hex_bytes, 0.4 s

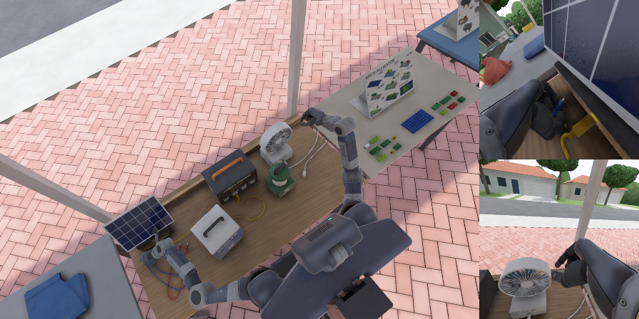R 177 1057 782, -57 81 15, -10 -25 96, 0, tips 15 35 125, 16 58 125, 6 43 74, -10 40 66, -22 39 60. L -660 1429 235, -17 98 12, 90 10 43, 9, tips 17 -30 106, 18 -65 108, 6 -43 74, -10 -41 67, -22 -39 59. Base. Camera 1426, -11 87 49, 99 13 0

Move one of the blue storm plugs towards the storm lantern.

800800800800800800FE48008008008008008008008008008008008008008008007FF7FB802800800800FC98007E27FC803852803800800800800800800800800800800800800
